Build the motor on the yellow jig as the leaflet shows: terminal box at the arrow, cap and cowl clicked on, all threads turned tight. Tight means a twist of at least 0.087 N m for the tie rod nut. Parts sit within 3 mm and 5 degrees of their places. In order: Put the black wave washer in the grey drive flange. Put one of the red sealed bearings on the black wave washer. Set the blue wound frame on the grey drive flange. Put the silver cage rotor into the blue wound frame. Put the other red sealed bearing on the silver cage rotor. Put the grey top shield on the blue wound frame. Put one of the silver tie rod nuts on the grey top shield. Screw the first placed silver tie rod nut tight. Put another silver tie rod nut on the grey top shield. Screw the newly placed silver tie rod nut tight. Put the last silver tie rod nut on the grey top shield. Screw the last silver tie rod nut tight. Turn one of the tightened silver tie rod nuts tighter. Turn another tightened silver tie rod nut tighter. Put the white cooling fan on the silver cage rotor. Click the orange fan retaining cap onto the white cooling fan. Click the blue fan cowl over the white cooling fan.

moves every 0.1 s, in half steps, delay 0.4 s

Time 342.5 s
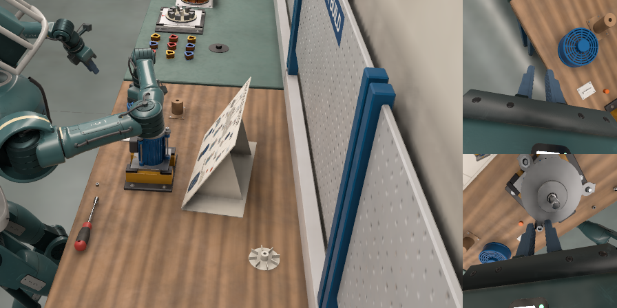C535 R446762665500600501461501408018e458714590 L392763746534586537574500432020e298724730

R500500500500388500500
R500500500502388500500
R500500500502390500500
R502500500500390500500
R500500500500388500500
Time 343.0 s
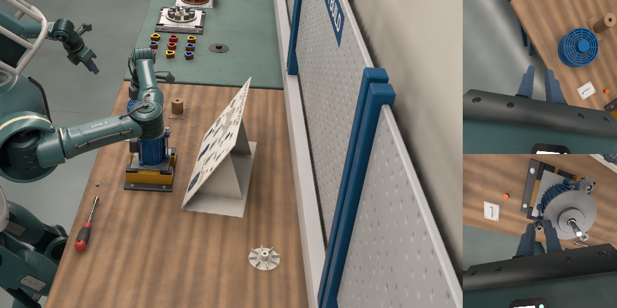C535 R446762665501600500557500418018e458716591 L392763746534586537574500432020e298724730

R500500500500388500500
R500500500500390500500
R500500500500390500500
R500500500500388500500
R500500500500388500500
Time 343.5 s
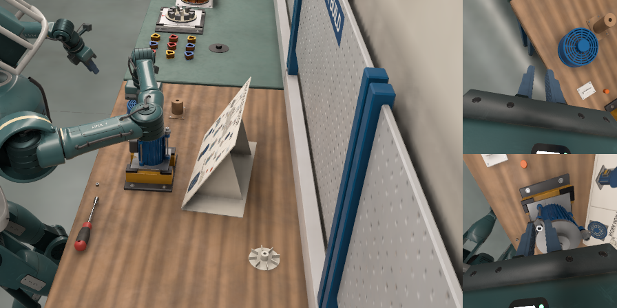C535 R446762665501600501600499505018e458717591 L392763746534586537574500432020e298724730

R500500500500388500500
R500500500500388500500
R500500500500390500500
R500500500500390500500
R500500500500388500500
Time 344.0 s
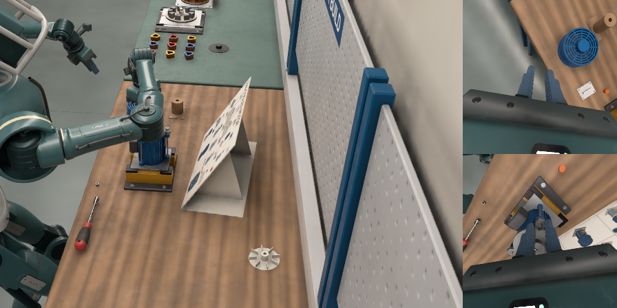C535 R446762665501600501540499591018e458718591 L392763746534586537574500432020e298724730

R500500500500388500500
R500500500500396500500
R500500500500434500500
R500500500500474500500
hold
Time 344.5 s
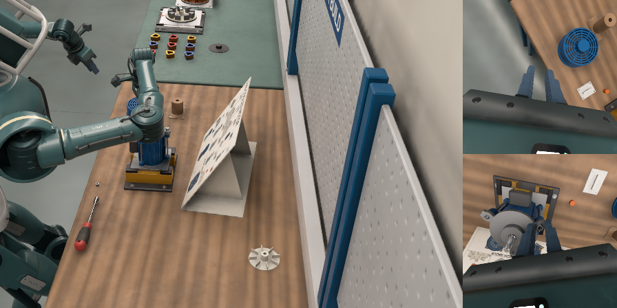C535 R446762665501600501444500583018e458718591 L392763746534586537574500432020e298724730

R500500500500500500482
hold
hold
hold
R502500500500508500500
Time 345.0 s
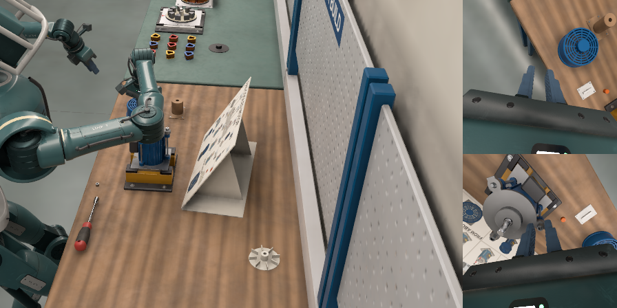C535 R446762665501600501416500554018e458719591 L392763746534586537574500432020e298724730

R502500500500546500500
R502500500500586500500
R502500500500608500500
R502500498500612500500
R502500498500612500500
